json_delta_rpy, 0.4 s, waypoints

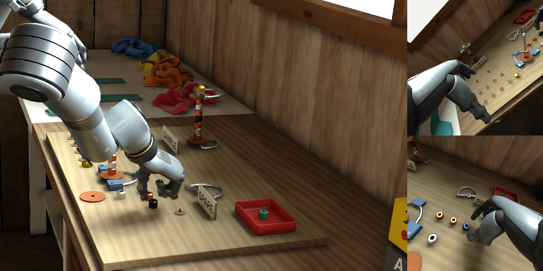R 563 -131 58, -5 34 -94, 99 -8 -8, 17, tips 17 23 123, 26 70 125, 6 44 75, -13 40 66. L 441 300 240, -1 0 -100, -99 16 1, 96, tips 17 13 122, 29 -106 123, 6 -107 125, -18 -107 121. Base. Camera 116 -1359 630, 39 87 -32, 92 -39 7

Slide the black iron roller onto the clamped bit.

{"right": {"position": {"x": -0.8, "y": 5.1, "z": -5.3}, "rotation": {"roll": -0.1, "pitch": 0.1, "yaw": -0.2}, "grip": 0.13, "thumb": {"thumb_x": 0.0, "thumb_y": 5.0, "thumb_z": 0.0}, "index": {"index_x": -1.0, "index_y": -6.0, "index_z": 0.0}, "middle": {"middle_x": 0.0, "middle_y": 0.0, "middle_z": 0.1}, "ring": {"ring_x": -0.2, "ring_y": 0.0, "ring_z": 0.1}}, "left": {"position": {"x": -0.1, "y": 0.4, "z": 0.3}, "rotation": {"roll": 0.0, "pitch": -0.2, "yaw": 0.0}}, "base": {"forward": 0.3, "left": 0.0, "turn_left": 0.0}}
